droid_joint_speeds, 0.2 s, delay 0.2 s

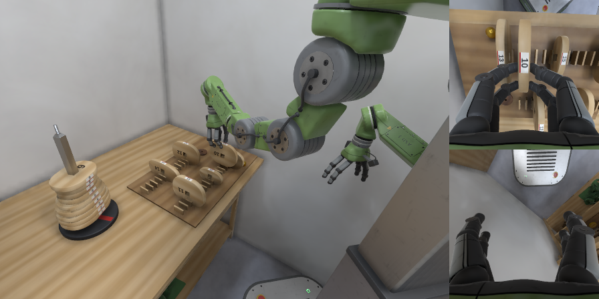R joints -17 -67 68 107 127 139 54, 261 -141 147, 0 0 -100, 0 100 0, 126, tips 18 -74 147, 18 74 147, -18 74 147, -18 -74 147. L joints 18 17 38 52 76 -159 14, 534 313 149, -13 -15 -98, -75 66 0, 11, tips 18 13 146, 18 -14 146, -18 -14 146, -18 13 146. Torso joints 744. Base. Camera -273 480 637, 82 -20 -53, -19 -98 8

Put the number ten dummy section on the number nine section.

[0.00, 0.00, 0.00, 0.00, 0.00, 0.00, 0.00, 0.00, 0.000, 0.000, 0.000, 0.000, 0.000, 0.000, 0.000, 0.000, 0.000, 0.000, 0.000, 0.000, -0.01, -0.17, 1.29, -1.08, -0.45, -0.01, -0.66, 1.00, 0.000, 0.000, 0.000, 0.000, 0.000, 0.000, 0.000, 0.000, 0.000, 0.000, 0.000, 0.000, 0.000, 0.000, 0.000, 0.00]
